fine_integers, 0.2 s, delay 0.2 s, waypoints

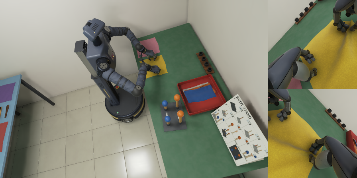R 485 -73 14, -1 0 -100, 95 30 0, 9, tips 16 46 120, 23 71 125, 6 68 123, -10 40 59, -21 40 54. L 466 105 15, -1 -1 -100, -99 11 1, 22, tips 16 -38 122, 24 -75 125, 6 -75 124, -10 -40 64, -21 -39 58. Base. Camera 503 -1140 1489, -14 52 -84, 98 -7 -21
48505,-7317,1448,-18536,-25298,29,872,1630,4616,11958,2349,7150,12475,596,6826,12334,-965,4036,5920,-2111,3961,5389,46590,10485,1494,20855,-23372,19,2236,1552,-3754,12232,2364,-7517,12530,626,-7465,12433,-1015,-3989,6432,-2133,-3904,5808,0,0,0

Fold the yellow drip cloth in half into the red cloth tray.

48360,-7365,1184,-18515,-25211,211,168,1630,4867,11956,2273,6332,12371,596,6631,12335,-966,4147,5704,-2086,3996,5254,46503,10550,1305,20738,-23460,-93,906,1561,-3951,12170,2325,-7089,12436,625,-7086,12400,-1015,-3988,6391,-2068,-3900,5795,-7,0,-2
